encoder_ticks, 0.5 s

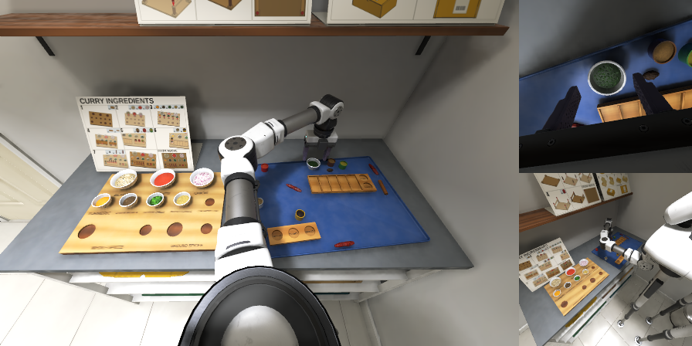R joints -14 87 86 72 94 94 122, 817 -230 67, -1 1 -100, 1 -100 -1, 74. Torso joints 669. Base. Head 0 48. Camera 248 0 599, 67 0 -74, 0 -100 0
1888,3036,3022,2868,3120,3117,3434,74,669,0,0,2048,2048,2594

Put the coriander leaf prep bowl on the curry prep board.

1889,3009,3043,2865,3141,3082,3435,74,669,0,0,2048,2047,2593
